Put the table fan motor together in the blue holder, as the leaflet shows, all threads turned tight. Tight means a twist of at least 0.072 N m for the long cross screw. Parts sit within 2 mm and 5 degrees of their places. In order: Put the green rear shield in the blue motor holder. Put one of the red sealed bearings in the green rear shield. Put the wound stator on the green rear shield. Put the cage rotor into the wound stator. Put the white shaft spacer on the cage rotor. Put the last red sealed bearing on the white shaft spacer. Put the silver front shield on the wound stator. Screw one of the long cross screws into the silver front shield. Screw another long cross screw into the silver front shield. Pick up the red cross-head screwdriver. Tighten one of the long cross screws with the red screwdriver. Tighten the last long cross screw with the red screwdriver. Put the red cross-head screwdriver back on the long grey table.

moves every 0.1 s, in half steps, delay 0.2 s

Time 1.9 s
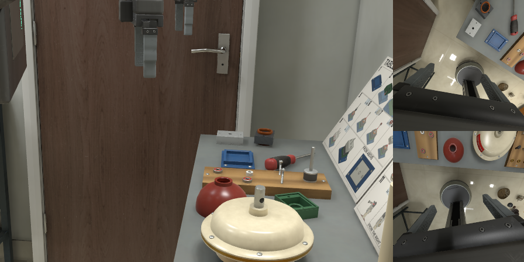C516 R476539481500600500524500403110e493457423 L489534605500600500524500403110e430454621

hold
B503500495
B509500482
B517499464
R507502495 L509502496 B525499449
B531498440
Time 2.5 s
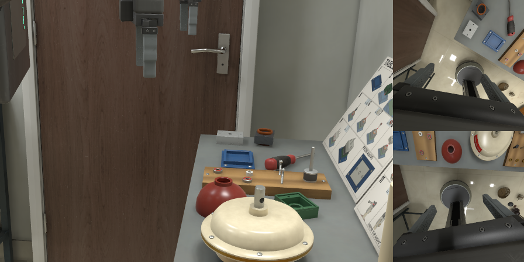C516 R478539477500600500519500402110e493457417 L498533601501600499519499402110e440454619

B533498436
L502500496 B532498437
B528499445
B523499455
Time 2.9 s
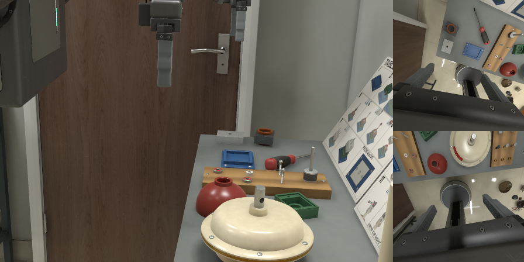C516 R489540457500600500497500400110e490457399 L536534574500600500497500400110e478454607

B516499469
L495498503 B507500486
R498500504 L495498506
R495498506
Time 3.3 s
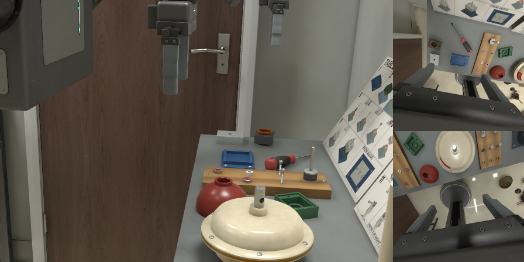C516 R492540450500600500490500401110e488457390 L547534562500600500490500401110e496454598

hold
hold
hold
hold
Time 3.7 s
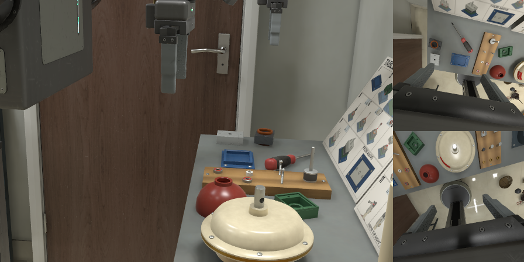C516 R491539451500600500490500401110e488457390 L546533564500600500490500401110e495454599

L498500501
hold
hold
hold
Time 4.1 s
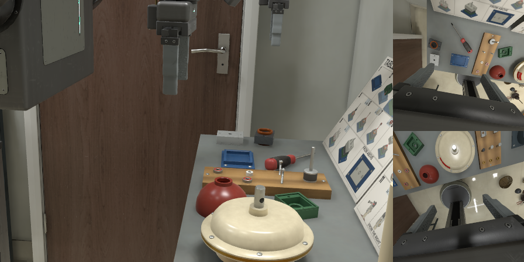C516 R491539451500600500490500401110e488457390 L546533564500600500490500401110e495454599

L501514487500502500466
L502528474501506502500
L502546450501518502500
L506560428500530500500
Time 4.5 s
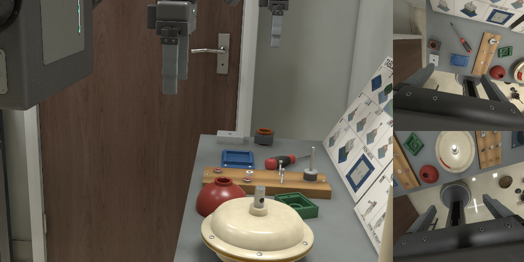C516 R491540451500600500490500401110e488457390 L546537560500600500487500401100e497455598

L507566415499536498500
L506566411500536500500e544526440
L505566409500538500500e543526432
L506566411500538500500e541530430
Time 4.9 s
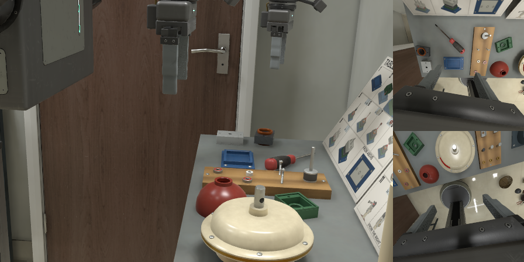C516 R491540450500600500490500401110e488457390 L547549546500600500466500406076e506461588

L506566411499538498500e539536429
L506564413499536498500e535536427
L506566413500536500500e532540424
L506566411498538501500e529542419
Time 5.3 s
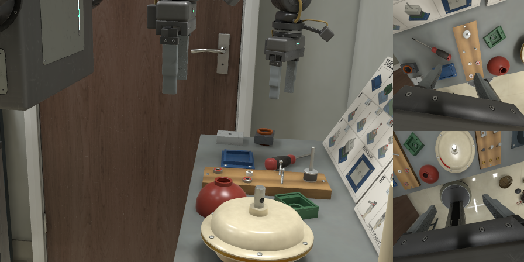C516 R491540450500600500490500401110e488457390 L548562528500600501442501418076e514467572

L506568411497538499500
L506568413499538498500
L505568416499538498500
L505568416500538500500e514566418
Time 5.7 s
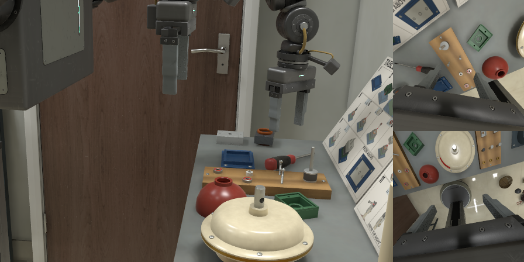C516 R491540450500600500490500401110e488457390 L549578507500600500421500439076e519477555

L505568423500534500500
L504566429500532500500
L504552446499524498500
L502540464499514498500e500544468
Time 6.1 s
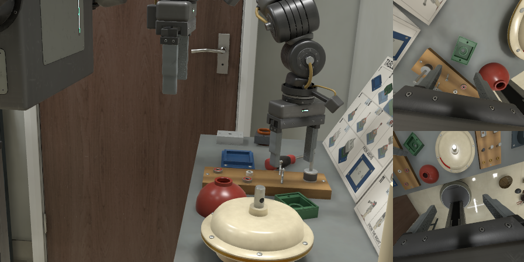C516 R491540450500600500490500401110e488457390 L550590494499600501409500458076e520490538

L501528480499506498500e501540484
L500522490e500526490
L501514494
L501510497
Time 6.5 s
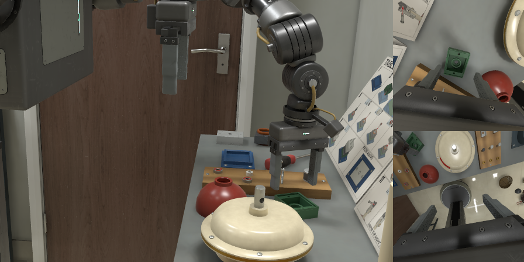C516 R491540451500600500490500401110e488457390 L551597488500600500407500464076e520497533

L499506498
hold
hold
L500500500
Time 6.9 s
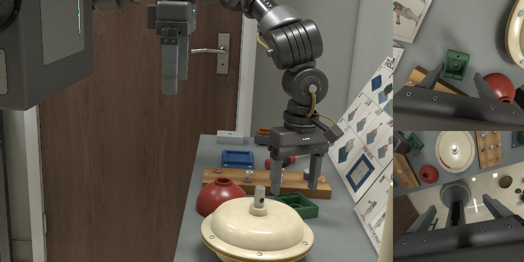C516 R491540450500600500490500401110e488457390 L551599488500600500407500464076e520498533

hold
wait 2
L507512503500502500500
L511524505
L511530505500502500500e502536499
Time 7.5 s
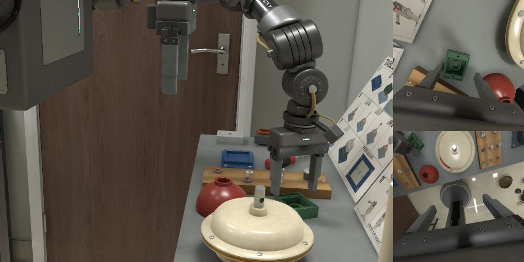C516 R491540450500600500490500401110e488457390 L551599488500600500407500464076e520499532

L504526502
L501520502
L500514500
L500508500
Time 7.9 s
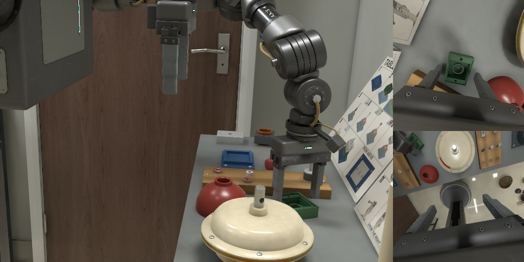C516 R491540450500600500490500401110e488457390 L552604488500600500406500465076e520505532

hold
hold
L500500500500500500460
L500500500500500500460
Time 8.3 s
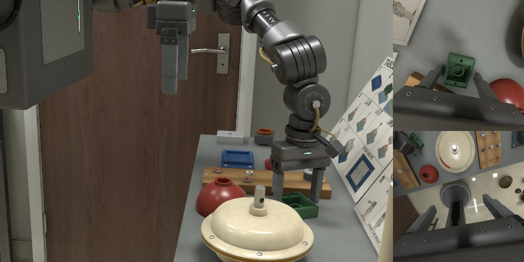C516 R491540450500600500490500401110e488457390 L552606488500600500406500465076e520506532

L498500501500500500460
hold
L500500500500500500460
L500500500500500500490
L500500500500500500490
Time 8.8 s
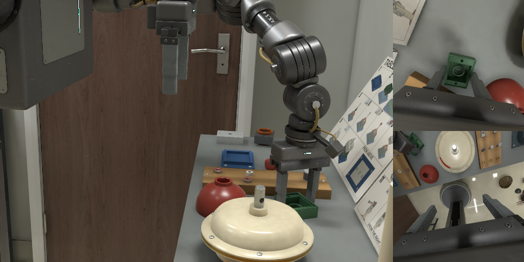C516 R491540450500600500490500401110e488457390 L552606488500600500406500465058e520506532

L500500500500500500490
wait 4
L498480501
L496458505500502500500
L493430522500508500500
L484416543500512500500
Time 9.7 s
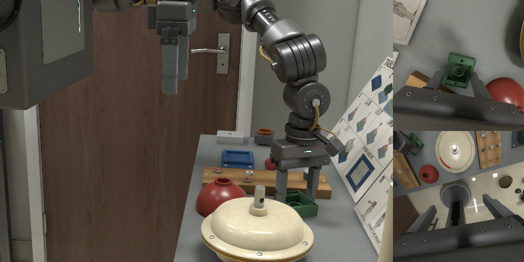C516 R491540450500600500490500401110e488457390 L552602489500600500406500466058e520503533

L476422570500516500500
L468442590500516500500
L462466604499516503500e496452607
L460484608499516503500
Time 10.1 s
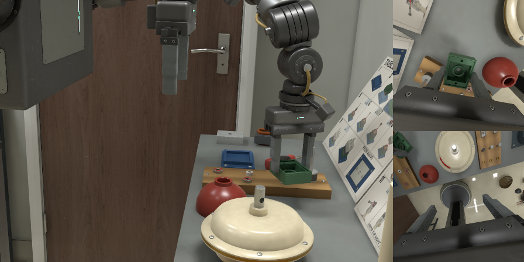C516 R491540450500600500490500401110e488457390 L548588501501600500403501475058e522490550

L459498609501516502500
L459506609500516500500
L460512608500516500500
L462518607501516502500
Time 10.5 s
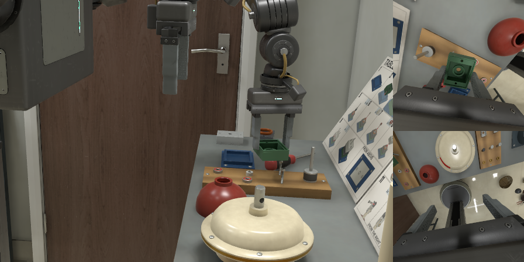C516 R491540450500600500490500401110e488457390 L540587523500600500401500486058e520485572

L461524605501516502500e472518600
L461530602500518500500e467528600
L462534597500516500500e463538598
L467536589501514502500e462544589
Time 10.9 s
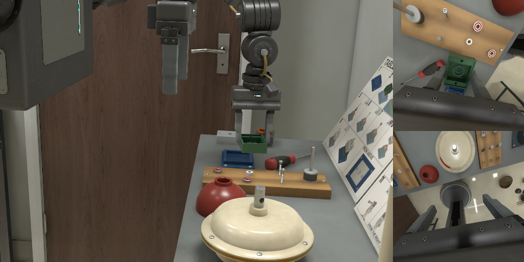C516 R491540450500600500490500401110e488457390 L532591545500600500400500498058e514488593

L475532566
L486526539e482532537
L493516517e488526525
L497510507502500499500e493522517
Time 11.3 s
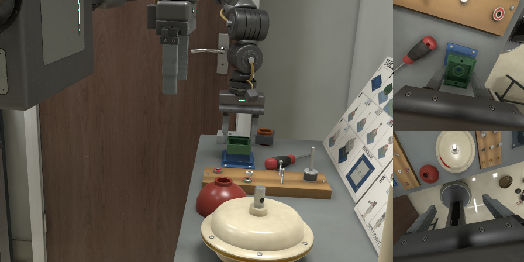C516 R491539451500600500490500401110e488457390 L527598559500600500400500505058e508496606

Le497510507
hold
hold
hold
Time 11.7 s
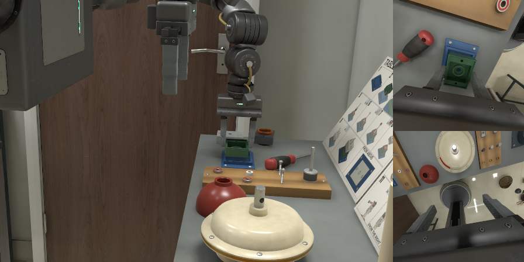C516 R491540451500600500490500401110e488457390 L527600560500600500400500505058e507499608

hold
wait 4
L503506498500504500500
L505512497498508501500
L503514498
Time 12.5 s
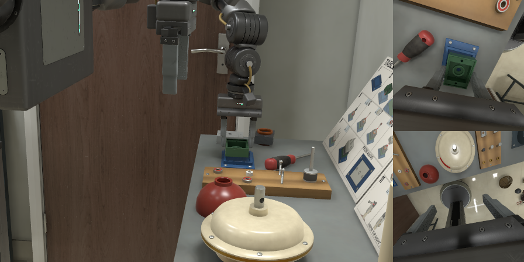C516 R491540451500600500490500401110e488457390 L527600560500600500400500506058e508499608

L500512500
L500508500
L500506500
L500506500501500497500
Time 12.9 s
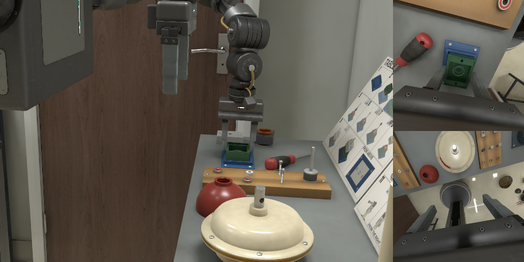C516 R491540451500600500490500401110e488457390 L528602559499600499400499508058e508501607

hold
hold
hold
L500504500
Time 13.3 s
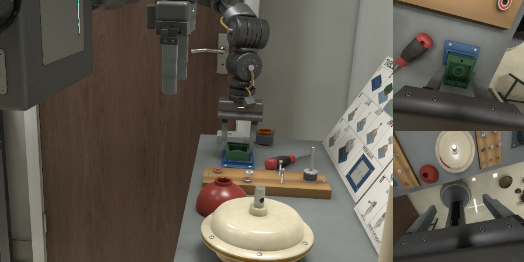C516 R491540450500600500490500401110e488457390 L528602559500600499400500508058e508501608

L500500500
hold
L501502502
hold
L498502501
hold
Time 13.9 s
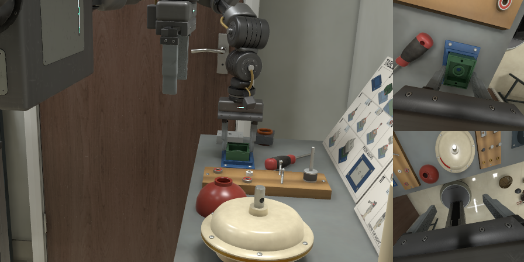C516 R491540450500600500490500401110e488457390 L528602559500600499400500508058e508501608

hold
L499502498
hold
hold
L502502499
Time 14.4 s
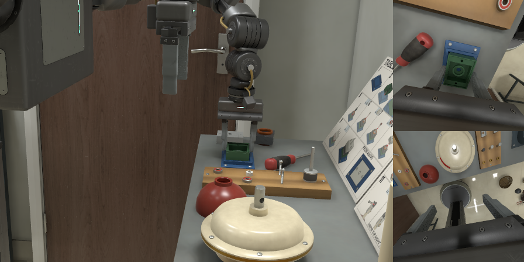C516 R491540450500600500490500401110e488457390 L528602559500600499400500508058e508501608

hold
L503502501
hold
L498500501
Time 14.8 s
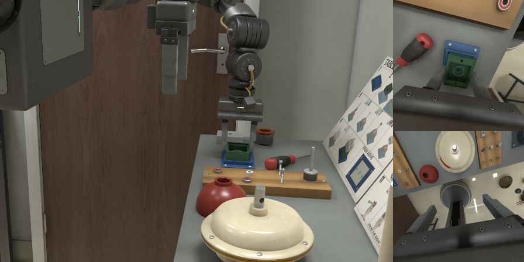C516 R491540450500600500490500401110e488457390 L528602559500600500400500508058e508501607

hold
hold
L497502499
L497504499
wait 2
L497502499
L497500499
L496500501
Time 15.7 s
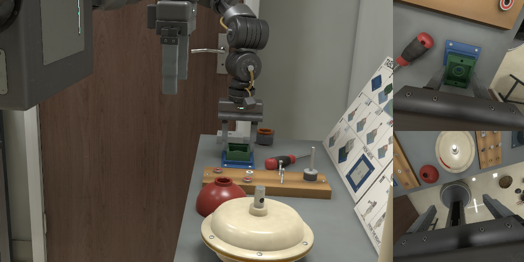C516 R491540450500600500490500401110e488457390 L528602559501600499400501507058e508501608

hold
L494500499
L496500498
L498500497
hold
L501500497
L500500500
hold
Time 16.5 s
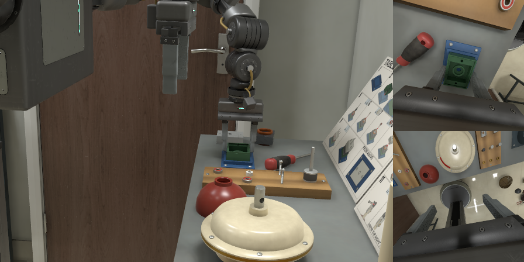C516 R491540451500600500490500401110e488457390 L528602559501600500400501507058e508501607

L499502503
hold
L497500502
L496500501
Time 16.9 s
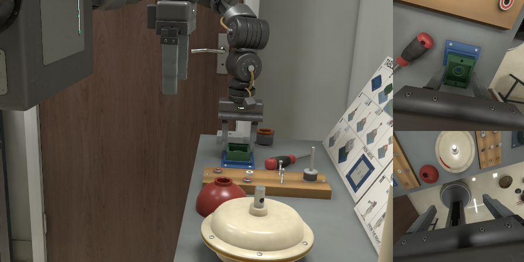C516 R491540450500600500490500401110e488457390 L528602559500600499400500507058e508501608

L494500499
hold
L497502499
hold
L497504499
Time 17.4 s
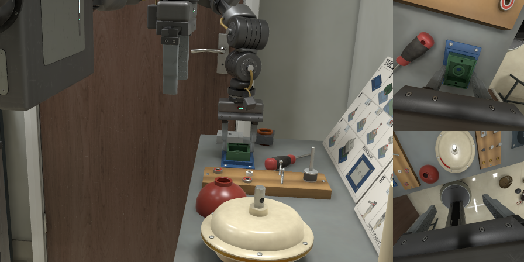C516 R491540450500600500490500401110e488457390 L528602559501600499400501507058e508501608

hold
hold
L497500499
hold
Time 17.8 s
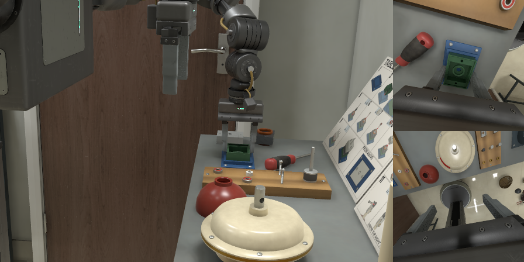C516 R491540450500600500490500401110e488457390 L528603559501600500400501507058e508502608

hold
L497504499
L497508499
L497508499
L497506499
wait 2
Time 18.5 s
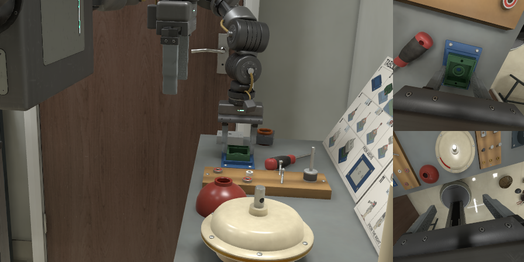C516 R491540451500600500490500401110e488457390 L528604559501600500400501507058e508502607

L497502499501502502512
hold
hold
hold
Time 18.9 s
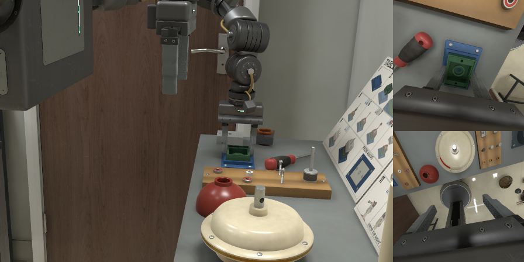C516 R491540450500600500490500401110e488457390 L528604559500600500400500508069e508503607

hold
hold
L500482500
L499460496500500500463
L489442474e503460493
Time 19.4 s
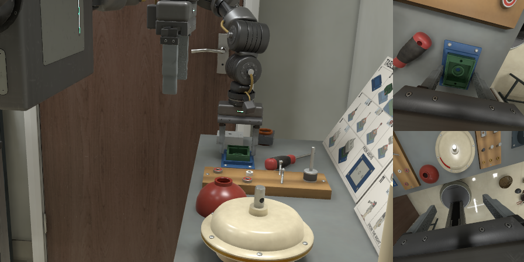C516 R491540451500600500490500401110e488457390 L528603559500600500400500508070e508502607

L476438448e513454474
L464454420500500500500e528466446
L458478405e538486428
L457500399e542502417
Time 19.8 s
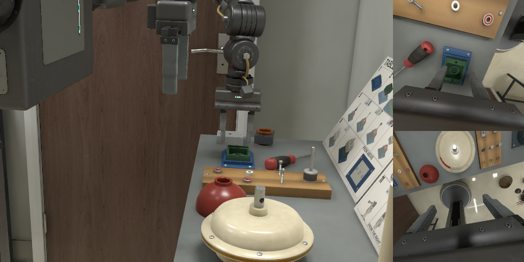C516 R491539451500600500490500401110e488457390 L523592550500600500400500508038e511494602

L458514405e540512414
L466516423e531516425
L474518445e521518439
L483516465e513514462
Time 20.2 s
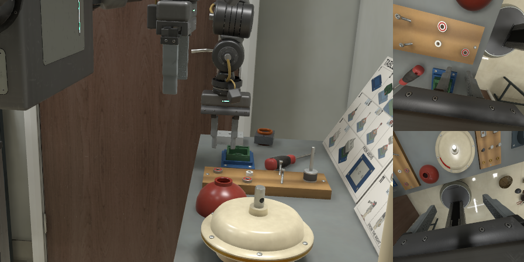C516 R491540450500600500490500401110e488457390 L515594531500600500400500508033e518496585

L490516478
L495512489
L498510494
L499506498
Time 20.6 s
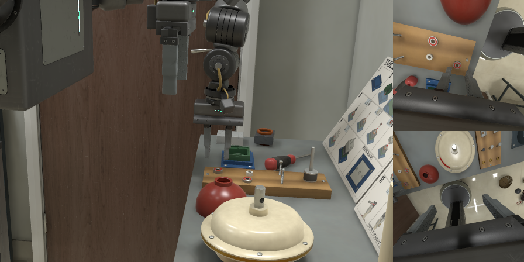C516 R491540450500600500490500401110e488457390 L513597526500600500400500508033e520499579

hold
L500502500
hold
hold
